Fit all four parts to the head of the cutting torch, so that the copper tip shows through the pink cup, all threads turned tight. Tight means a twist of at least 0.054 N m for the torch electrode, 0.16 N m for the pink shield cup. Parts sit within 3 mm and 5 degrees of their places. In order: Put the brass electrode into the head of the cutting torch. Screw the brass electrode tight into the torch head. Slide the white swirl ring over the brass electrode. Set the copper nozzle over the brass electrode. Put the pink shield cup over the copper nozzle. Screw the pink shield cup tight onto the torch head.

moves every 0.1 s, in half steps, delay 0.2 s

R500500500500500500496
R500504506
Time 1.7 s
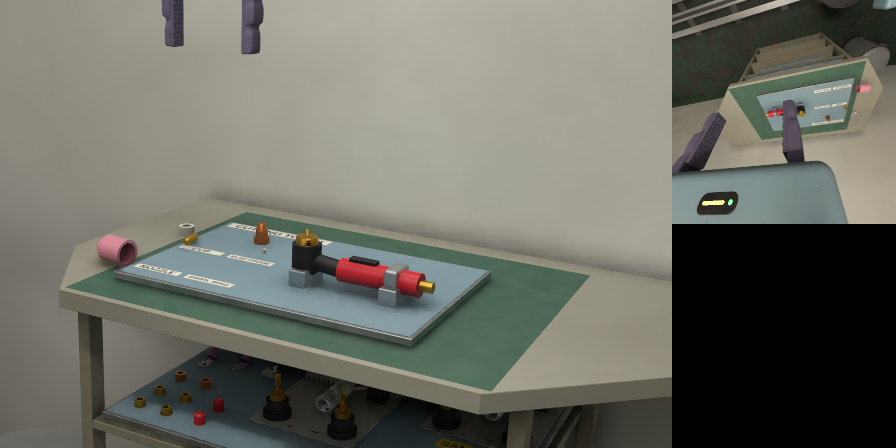C516 R464526482499600501411499546072e384475498

R497512518500500500493
R494526538503498499500
R491540559503496499496
R489552575503496499500
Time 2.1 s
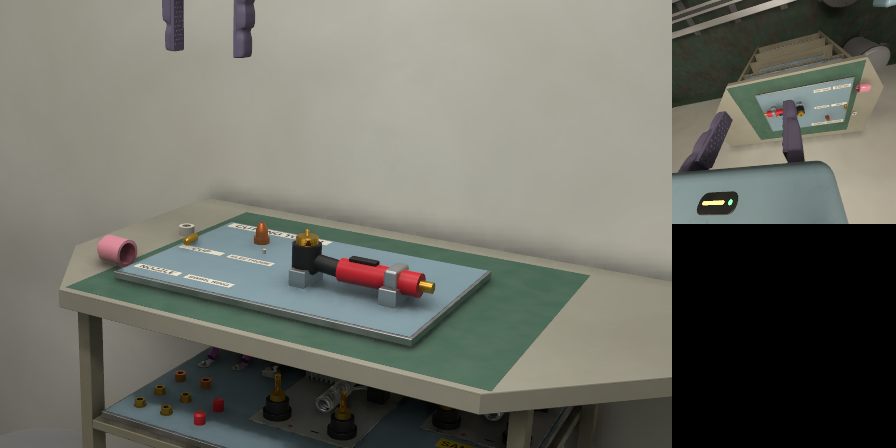C516 R464529486500600501411499546064e383475499

R487558585503496497495
R487560587503498497500
R486562589505498498496
R487562591505496498500
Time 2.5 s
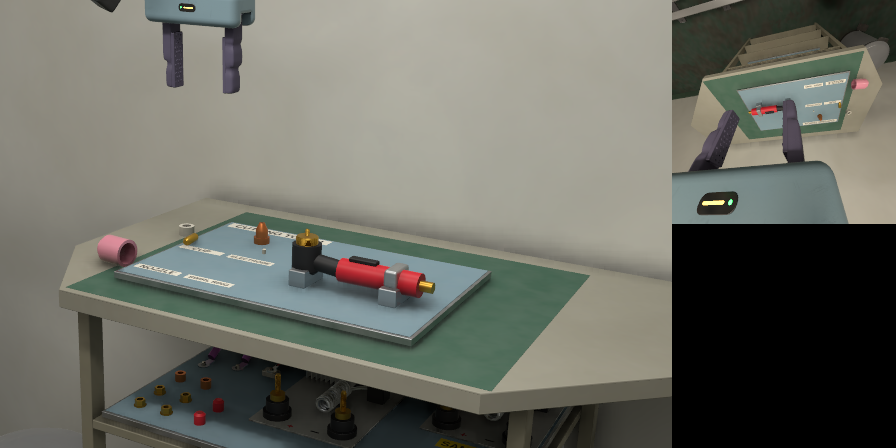C516 R461539501501600503410499543055e380474502

R486560589503496497496
R486560589503496497500
R489560588505496498496
R488562589505496498500
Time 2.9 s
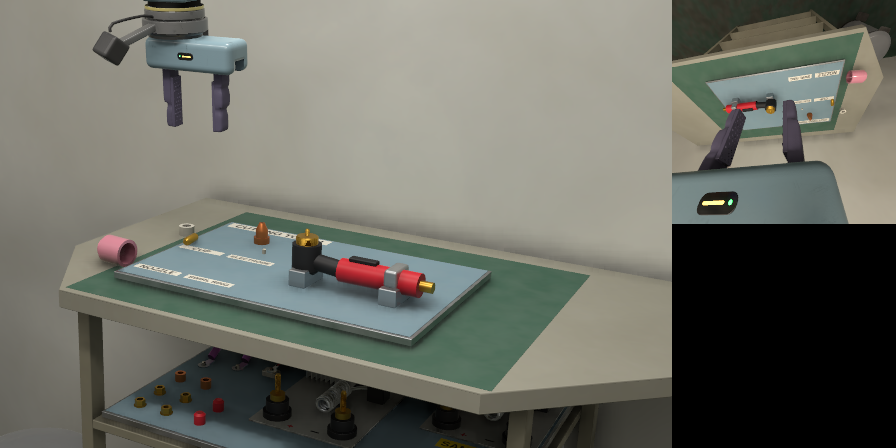C516 R458555524503600506409500541046e381474506

R488562589505496498496
R485562591
R486562589504498500495
R486560589505496498500
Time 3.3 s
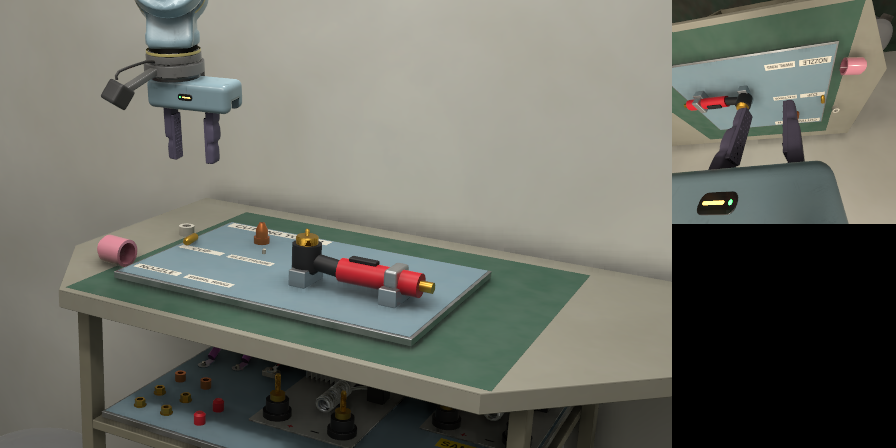C516 R455569544503599509408500538038e388476511

R488560589505496498496
R487562591505496498500
R488562589505496498500
R487560587505496498500
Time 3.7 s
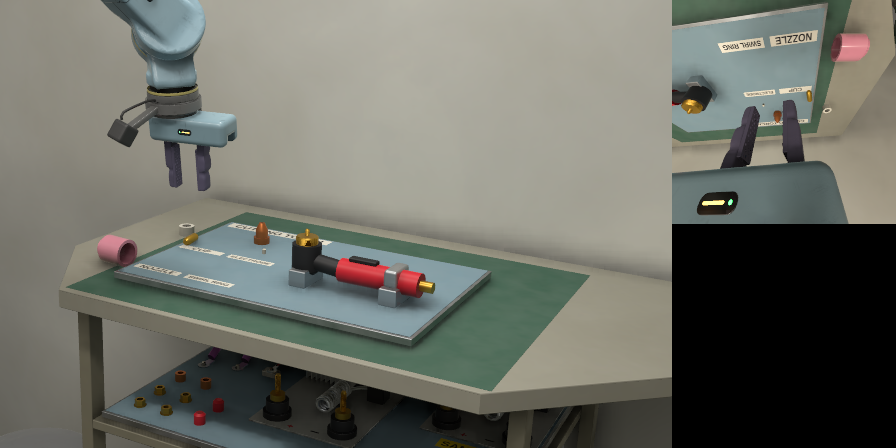C516 R452582564504599513407500536029e398481519

R488556583
R489550570503498499500
R490544554503498499497
R496530533503498499497
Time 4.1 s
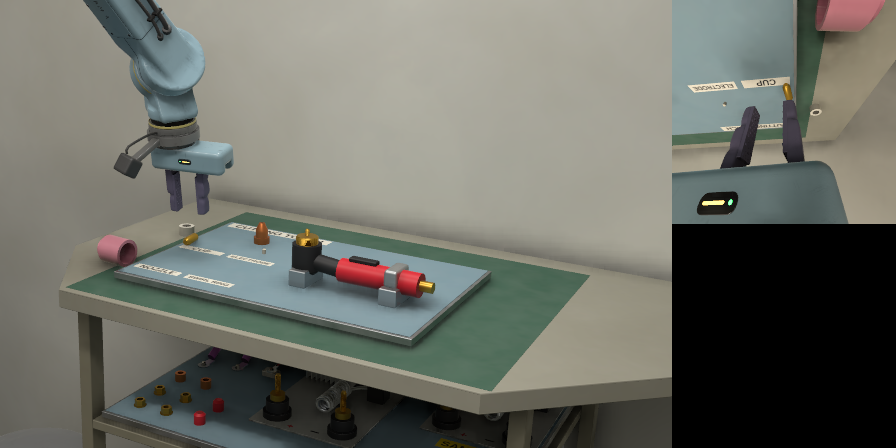C516 R449595582505599515406500533029e406487531

R499518515
R499508504
hold
hold
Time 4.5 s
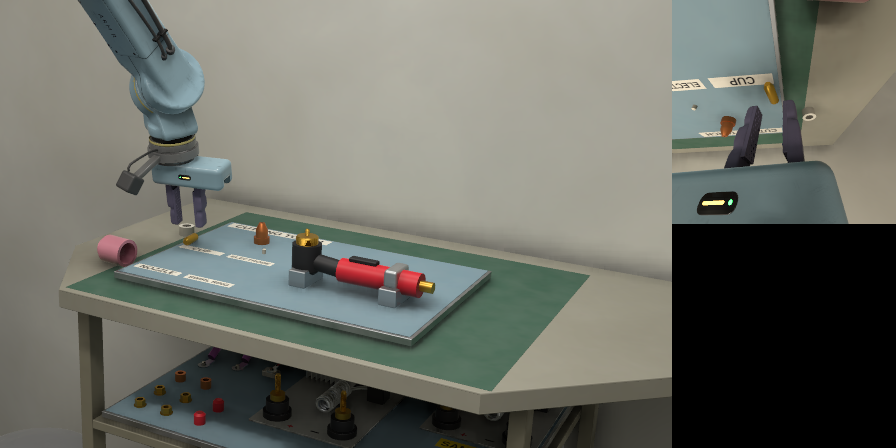C516 R448600586505599516405500533026e408490535

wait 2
R503504497500500500496
R504510495500500500494
R506520496500502500500
R508526496
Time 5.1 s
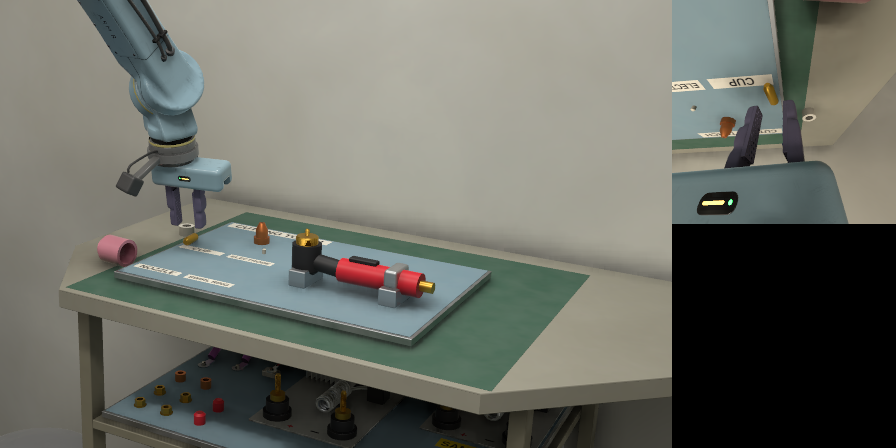C516 R449601586505599516405500533020e409491535

R507522498
R503514497500500500496
R503504499
R503500499
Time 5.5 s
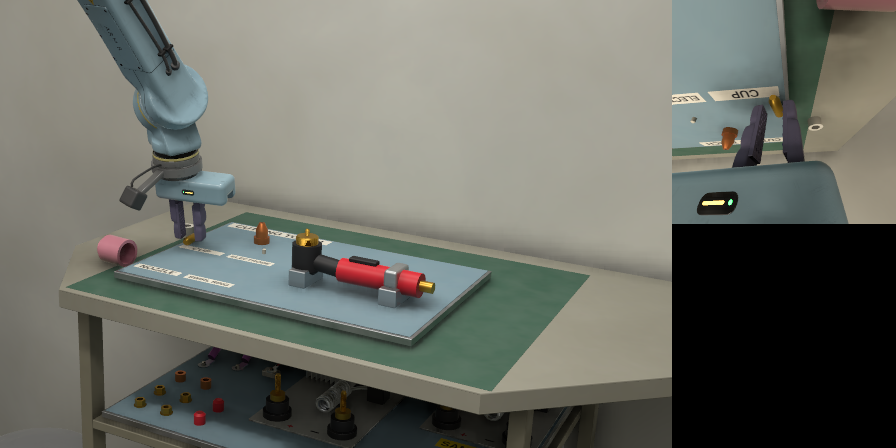C516 R450605585506599516406500533018e412493536

R503500499
hold
R500500500500500500484
hold
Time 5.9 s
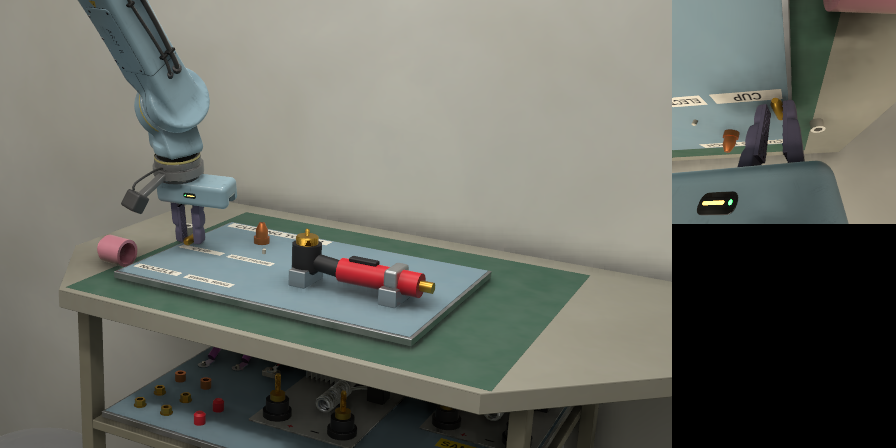C516 R450606585506599516406500533016e412493536

hold
hold
hold
hold
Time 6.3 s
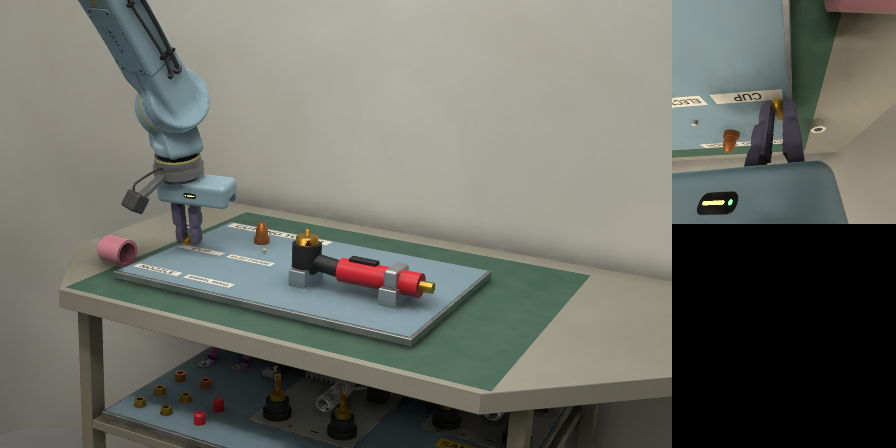C516 R450606585506599516406500533011e412493536

R503492497497498501500
R509484493490494503500
R522476482478486507500
R535470470464478510500
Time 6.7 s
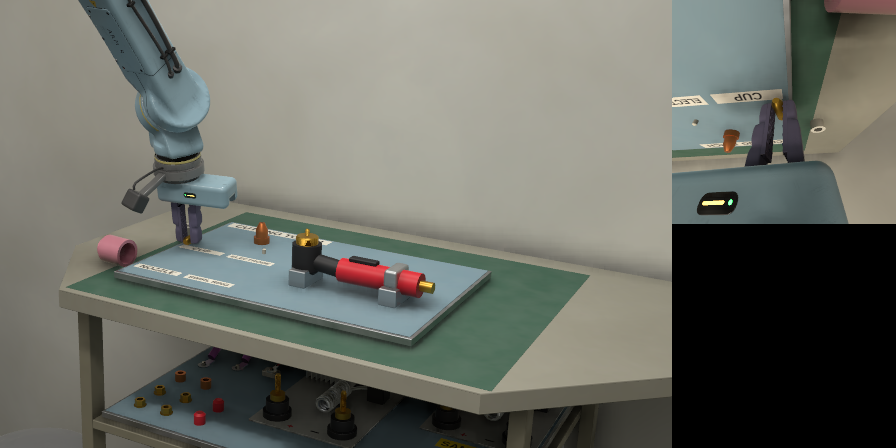C516 R451604584505599515405500532011e411493536

R548470458452472510500e505522543
R554472452443468509500e501532566
R559470452436464506500
R563470447432462500500
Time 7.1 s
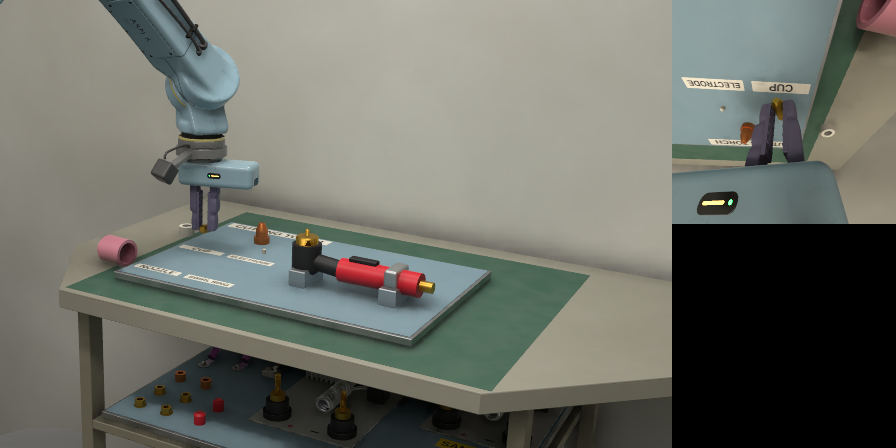C516 R459598577498599486401500515011e412497544

R566470444431462496500
R566468444431462491500
R565468445430462487500
R565468445432460481500
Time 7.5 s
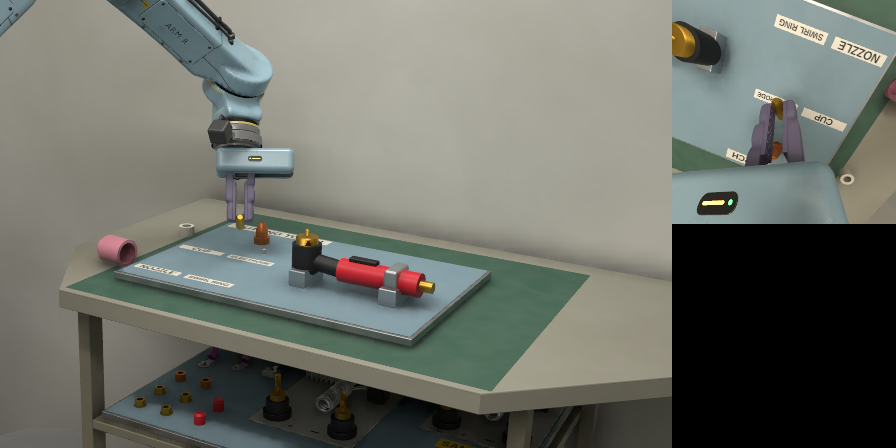C516 R471592567506583445401500490011e413504554

R563472447436460478500
R559474450441462476500
R547482460453470478500
R534494472468478484500
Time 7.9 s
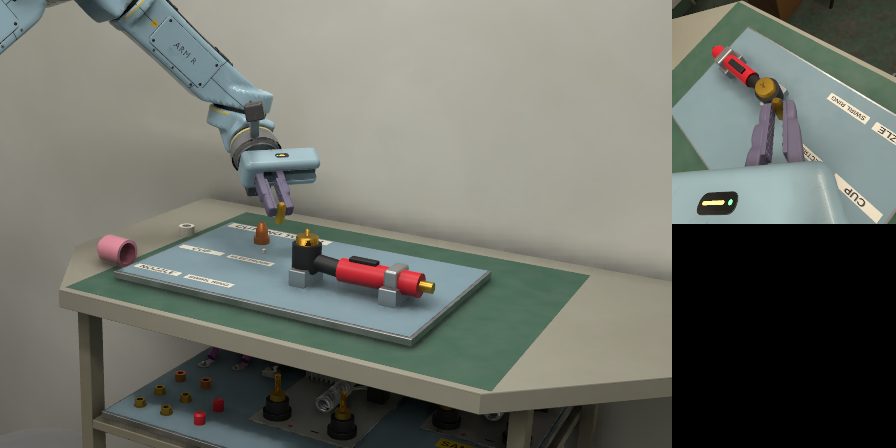C516 R485585555535545418408501461011e411511566

R519502484483486489500
R507504494
R501504498498500499500
hold
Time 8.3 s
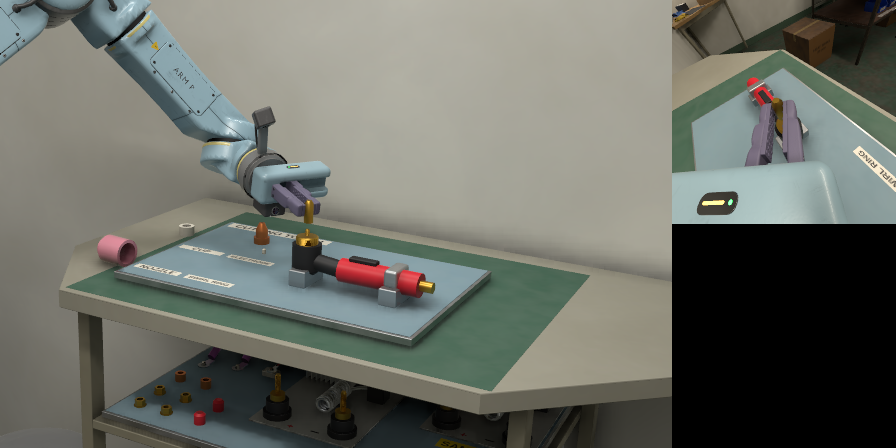C516 R493583548553518417416500446011e410517572

hold
hold
hold
hold
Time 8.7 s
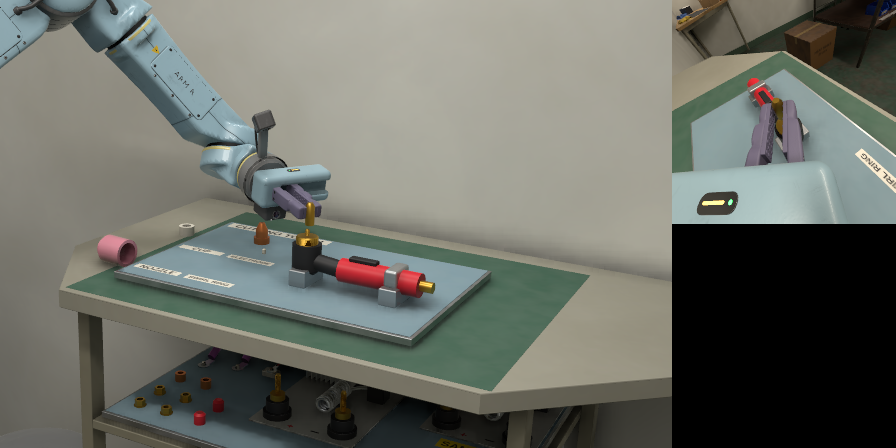C516 R494583548553517417416500446011e410518572

hold
R498500499
hold
R497500501
R497500501
R497502501
R497506501
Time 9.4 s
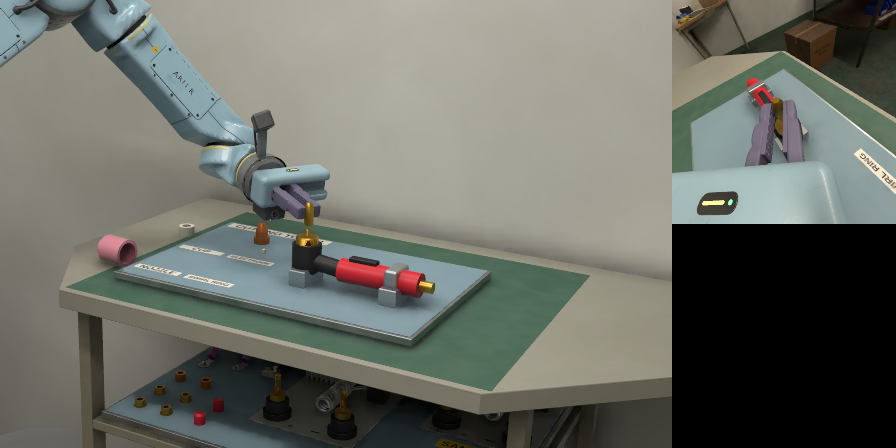C516 R493583548553517417416500446011e410517572

R500512500
R500512500
R500510500
R500506500
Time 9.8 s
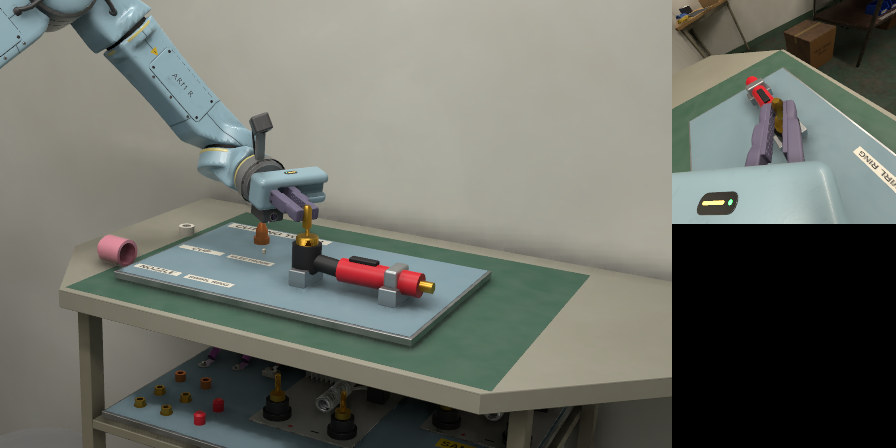C516 R493585548553517417416500446011e410518572

hold
hold
R498500499501500498513
hold
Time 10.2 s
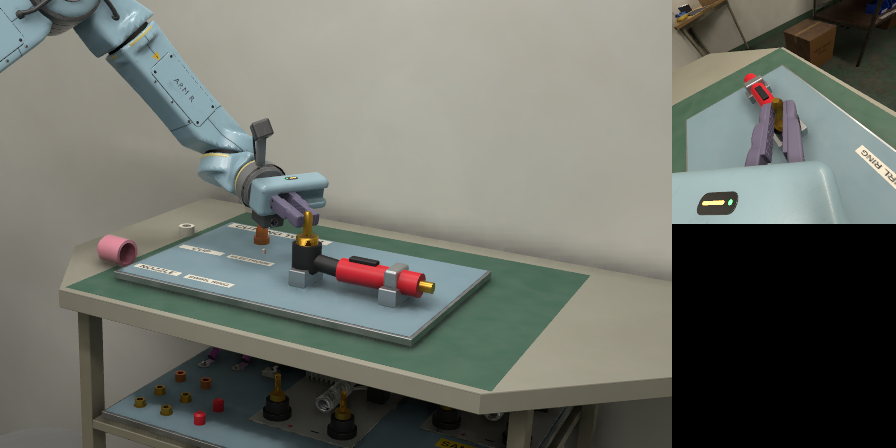C516 R493586548553517417416500446011e411519573

R500500500
hold
hold
hold
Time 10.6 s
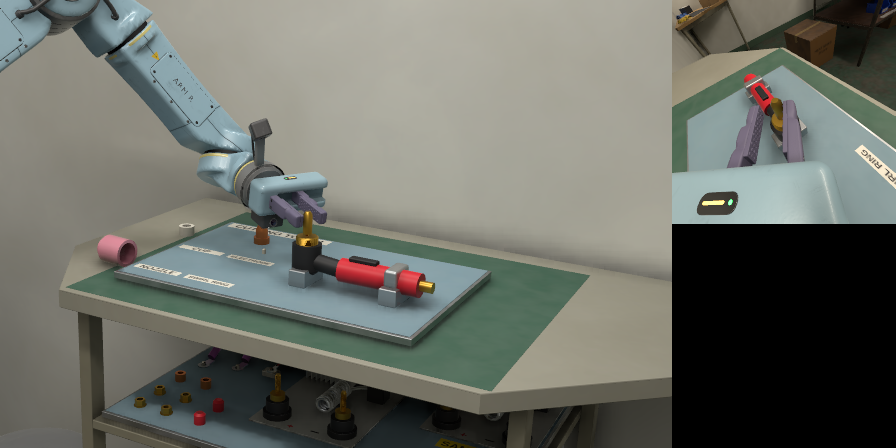C516 R493586548553517417416500446024e410519573

R496500499
R493500495
R495500496507494505500
R499500497515488512500
R501500496525480520500
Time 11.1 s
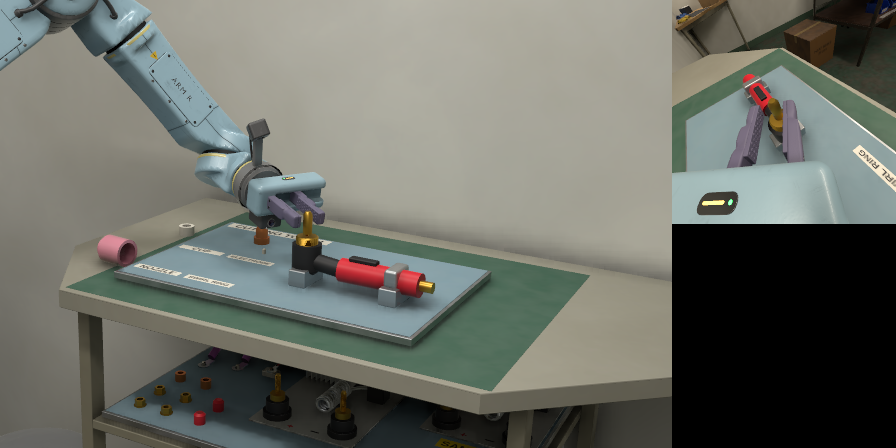C516 R492586548554518418416500445024e410519573

R503502497534472528500
R505502498542466537500
R505502498542464541500
R503502499537464544500
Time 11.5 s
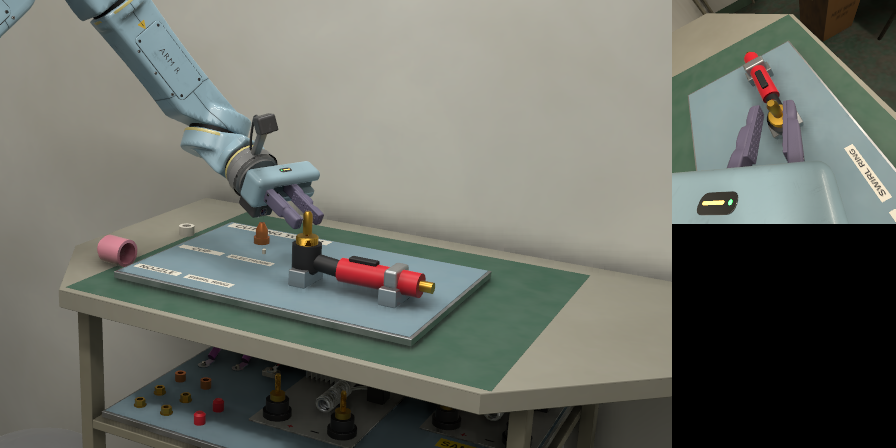C516 R493587547561550438429499429024e409502556

R503500499534464545500
R503500497529468543500
R503500497523470541500
R503500499519472539500
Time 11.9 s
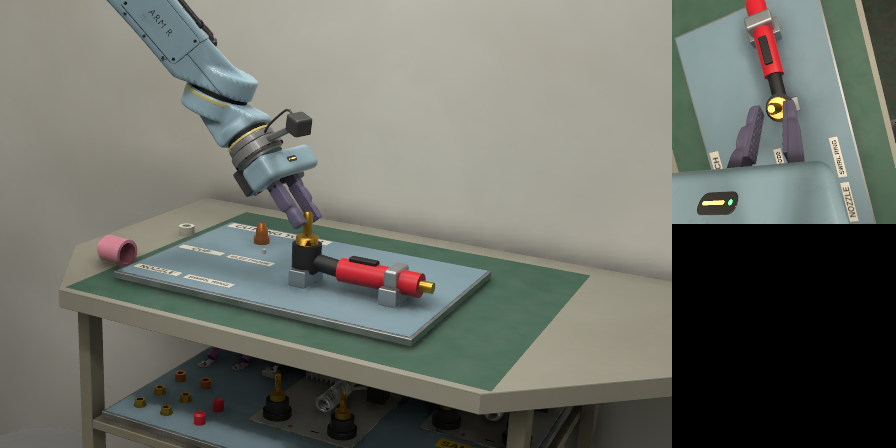C516 R493587547551580470450499413024e411492534

R505500498517470540500
R504502500513468539500
R503502499512464541500e550528425
R500502500509458544500e559542424
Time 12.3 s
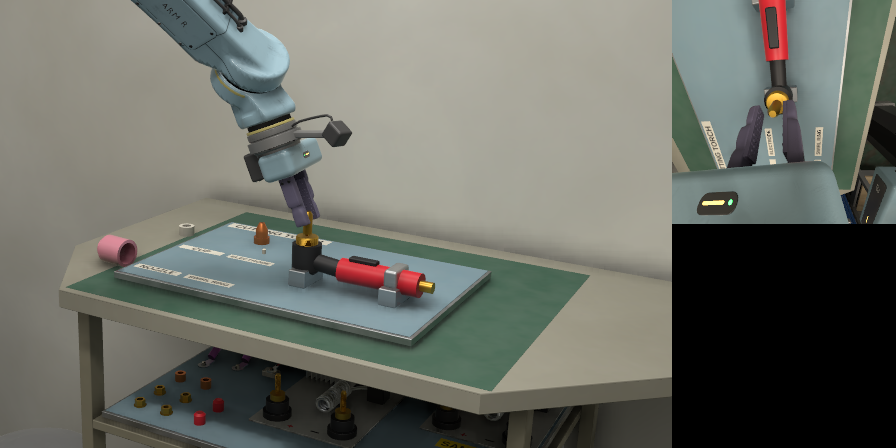C516 R494587547533594488469499405024e417492521

R503500497506454541500
R503502499502462529500
R500502500500476517500
R500502500499490508500
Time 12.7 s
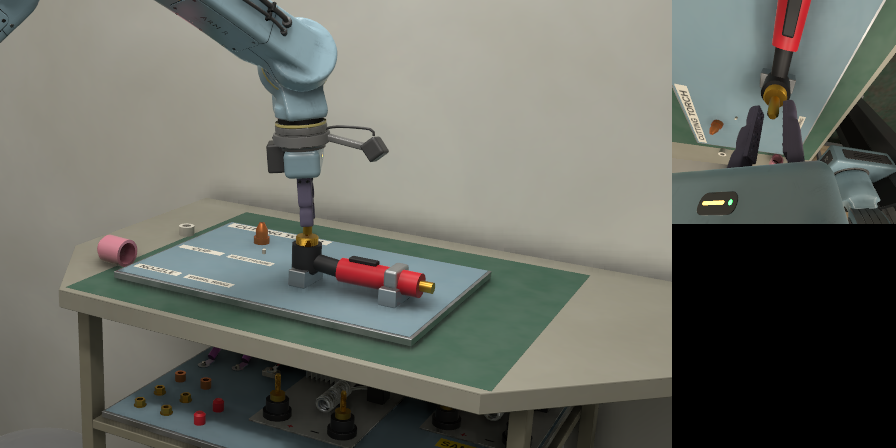C516 R494587546506600500500500400024e428499507

hold
R500500500
hold
hold
R500504504500500500493
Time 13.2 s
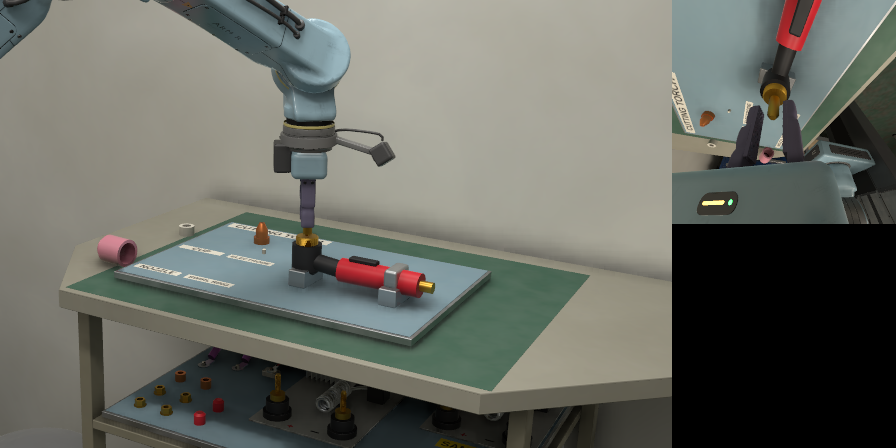C516 R494587547500600500507500400024e431502506

R501506509500500500476
R501504509
hold
R500502500
R500502500500504500500
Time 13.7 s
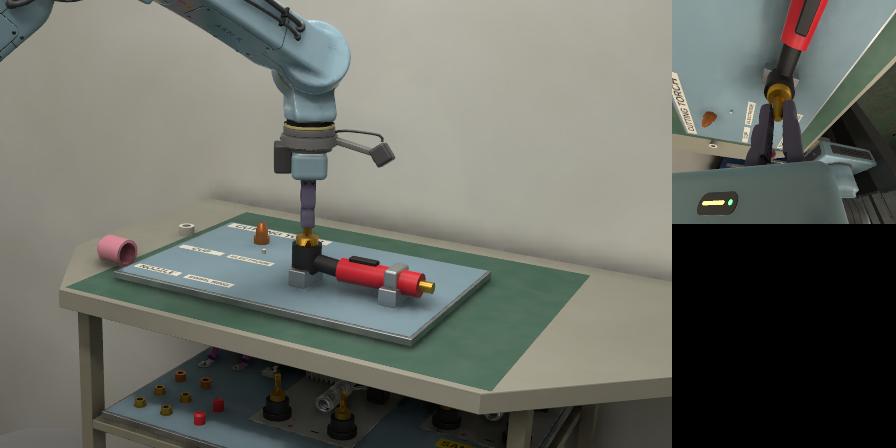C516 R494588548500600500507500400011e431503507

R498502499500530500500
R498502499500562500500
R496502500502586501500
R496502500502600501500
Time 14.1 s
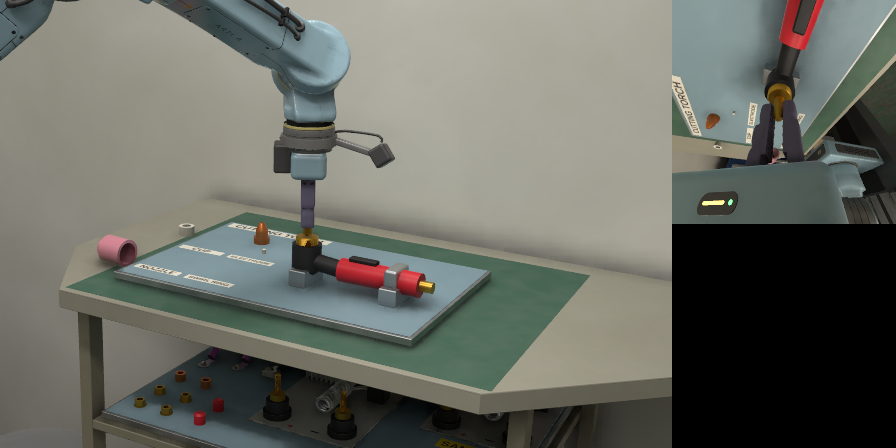C516 R494588548500600500491500400010e430502509

R496502500502604501500
R497502503502606501500
R497502503502606501500
R497502503502610501500
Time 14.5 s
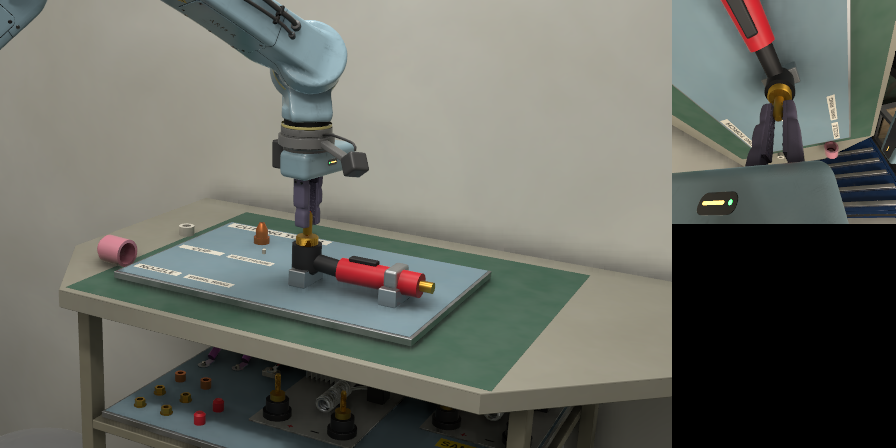C516 R493588549500600500425500434010e428500514

R499502504502610501500
R499502504502610501500
R500502504500612500500
R501502503500614500500e494500528
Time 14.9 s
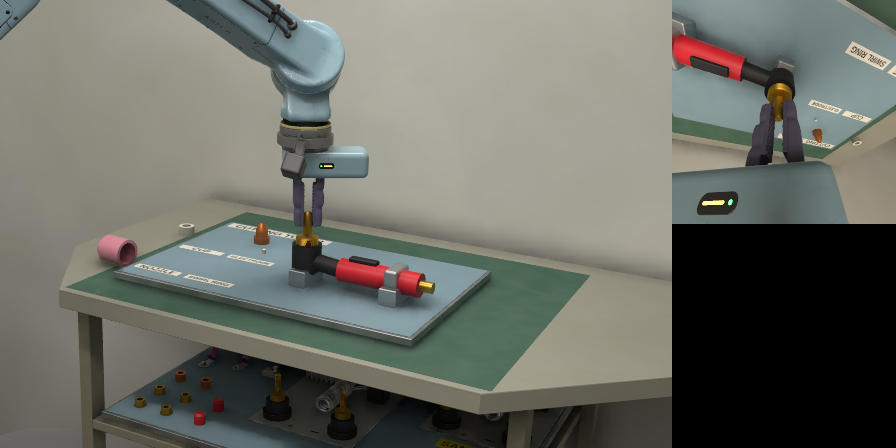C516 R493588549500600500400500501010e426499520

R501502503502612501500
R503502503502612501500
R504502501499614502500
R504502501501612503500
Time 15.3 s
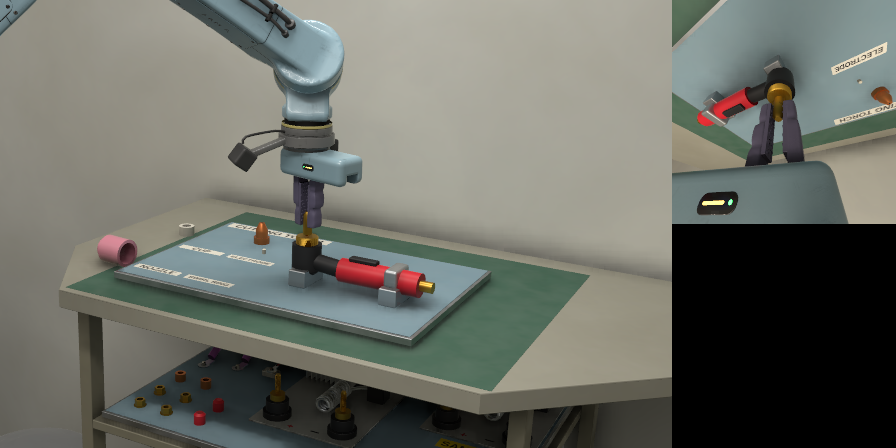C516 R493588550500600500435500576011e424499526

R504502500502610501500
R503502499501612503500
R503502499501612503500
R503502497502614501500
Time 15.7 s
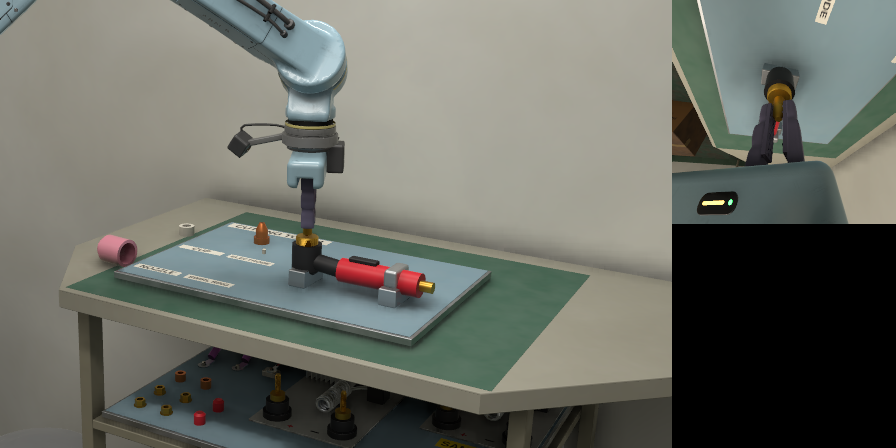C516 R494588551501600500515500599011e422500534

R503502497502612501500
R501502496502612501500
R501502496502612501500
R500502496502612501500
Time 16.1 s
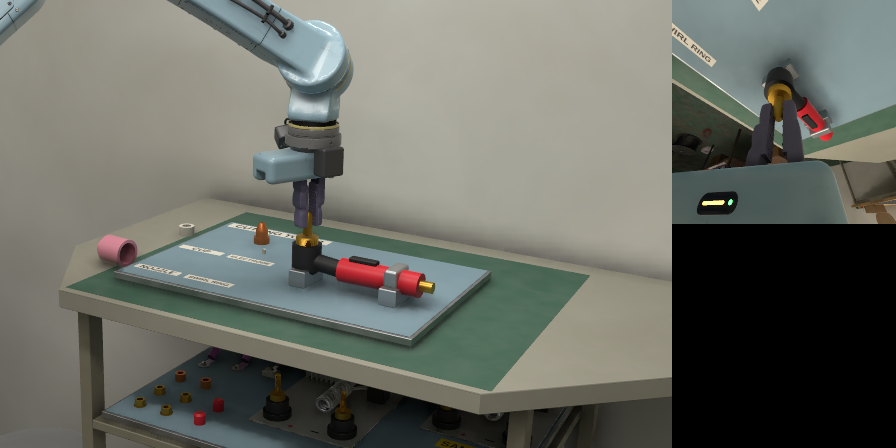C516 R495588550500600500590500543011e421503544

R500502496502612501500
R498502495502614501500
R497502497502612501500
R497502497500612500500
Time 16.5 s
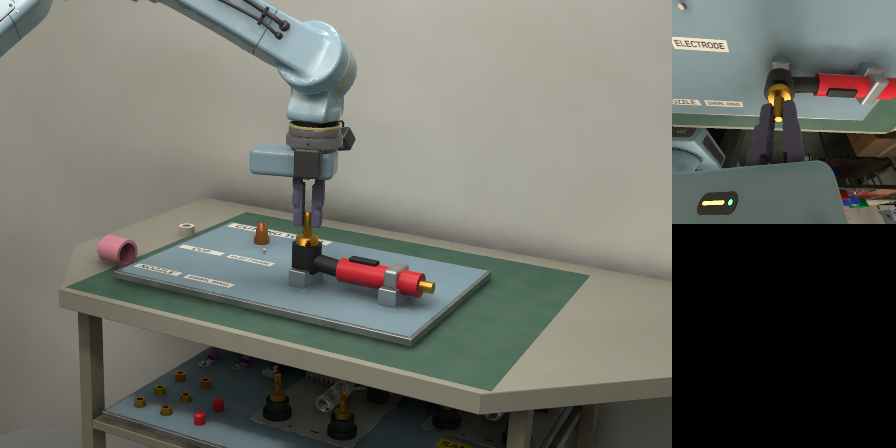C516 R495588549500600500595500470011e419506550

R496502499500612500500
R496502499500612500500
R496502499500612500500
R496502500500614500500
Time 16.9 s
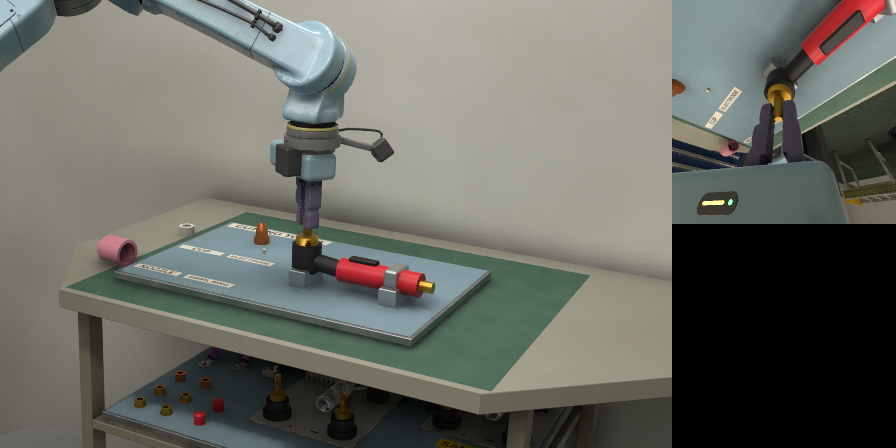C516 R494588548500600500529500404011e417513561

R496502500500600500500
R496502500500582500500e498552544
R497502501500552500500e501550537
R500502500500520500500
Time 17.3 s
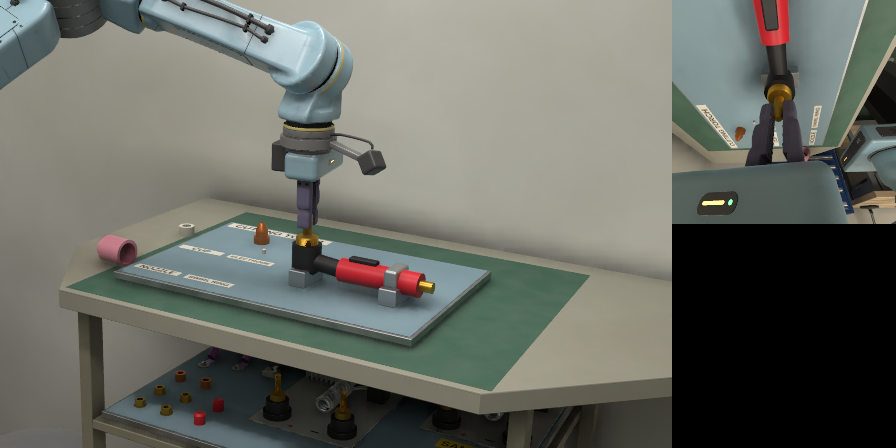C516 R493588548500600500452500412011e416522571

hold
hold
hold
R500502500500500500511
hold
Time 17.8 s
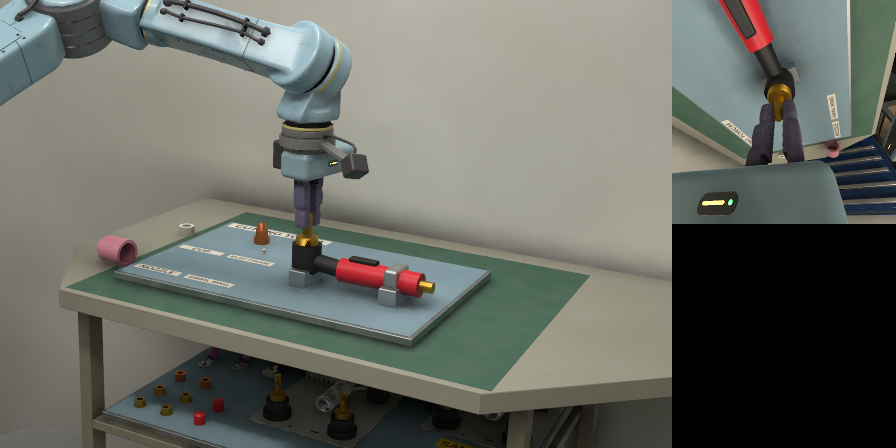C516 R493588549500600500438500421011e416525572

hold
hold
R500500500500498500500
R500500496500478500500e502508505
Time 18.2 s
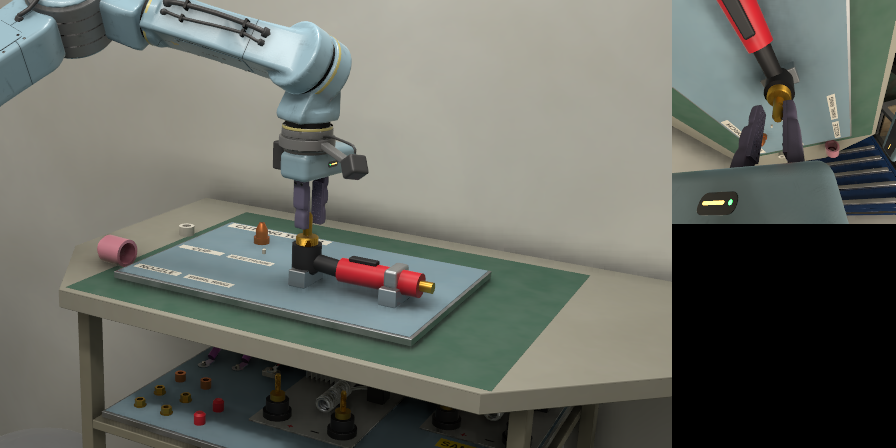C516 R493588548500600500438500421022e416525572

R501500492500448500500
R503502493500418500500
R507498494500398500500
R509498499500390500500
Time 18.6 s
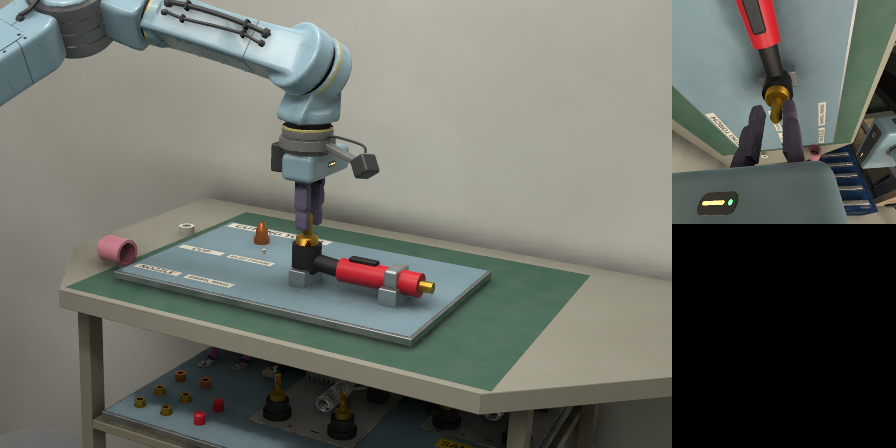C516 R493588547500600500462500408022e417525572

R510500502501386498500
R509498504501386498500
R509498505500388500500
R508500507500386500500
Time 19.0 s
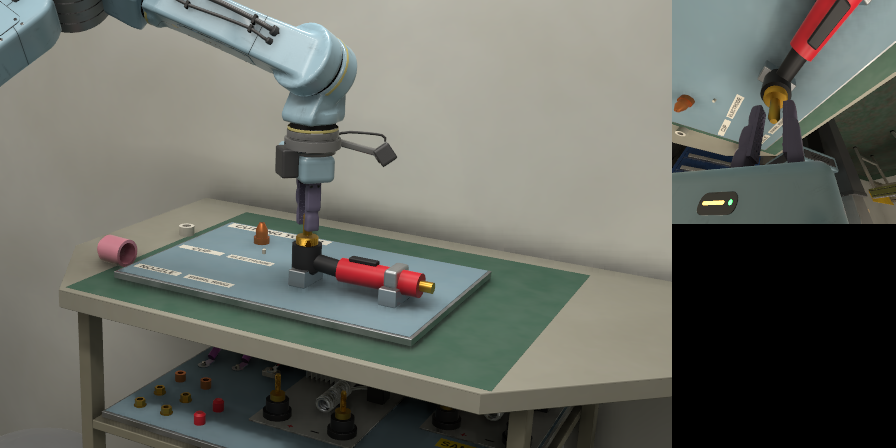C516 R495588547500600500543500410022e418516564

R505500508500388500500
R503500510500388500500
R501500509498386499500
R498498510498388499500
